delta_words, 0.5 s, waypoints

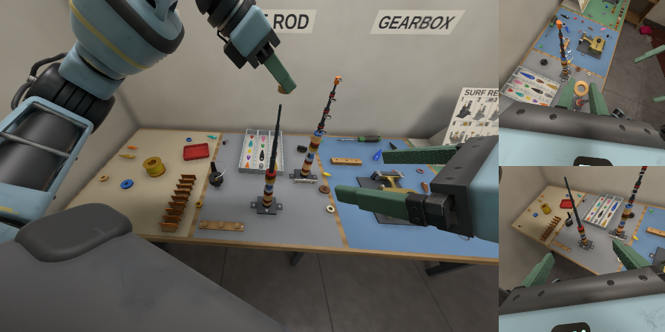R 169 172 153, -44 63 64, 82 0 57, 110. L 67 112 329, 67 73 10, 13 2 -99, 27. Base. Head 26 46. Camera 505, 0 72 70, 100 0 0

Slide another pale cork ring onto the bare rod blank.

R away 1 L left 10 near 30 tipnear 1 ccw 3 close 3 B500500500 E501498
